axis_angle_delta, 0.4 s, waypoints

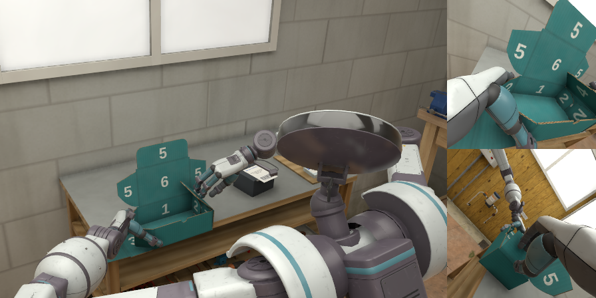R 715 -45 942, 31 43 -85, -14 90 41, 33, tips 22 31 153, 30 83 154, 6 86 155. L 741 166 850, 5 -82 -57, -100 -4 -3, 119, tips 21 22 147, 30 -134 149, 7 -132 154. Base. Camera -423 693 1784, 73 -51 -45, -55 -83 5

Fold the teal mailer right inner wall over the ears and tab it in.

right position: 0.4 0.3 -3.4; rotation: 0.95 -0.04 0.31 14.2; gripper: 3.5; thumb: 0.1 -0.1 0.0; index: 0.0 0.3 0.1; middle: -0.1 0.0 0.0
left position: 0.0 -0.2 0.0; rotation: 0.29 0.89 -0.36 0.3; thumb: -0.2 -0.9 0.2; index: 0.0 0.7 0.3; middle: 0.1 1.7 0.1
base: 0.0 0.0 0.0
